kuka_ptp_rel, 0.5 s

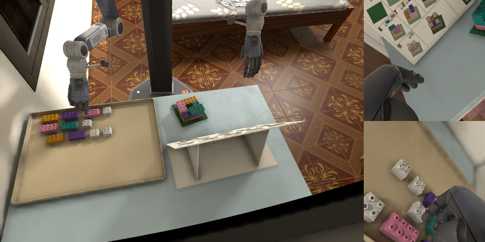R joints 5 6 10 97 6 -66 -30, 488 -285 62, 4 -20 -98, 98 19 0, 22, tips 15 21 125, 15 73 125, 7 43 74, -10 40 66, -21 40 59. L joints 106 101 -136 117 35 -10 51, 303 411 132, 0 0 -100, -100 0 0, 96, tips 15 12 123, 21 -106 124, 4 -106 125, -12 -107 122, -28 -104 102. Torso joints 609. Base. Camera 1063 81 836, -55 4 -84, 2 100 4

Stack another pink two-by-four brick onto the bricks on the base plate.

R: PTP_REL {A1 0.16, A2 -0.30, A3 0.14, A4 -1.16, A5 0.31, A6 1.40, A7 -0.48}
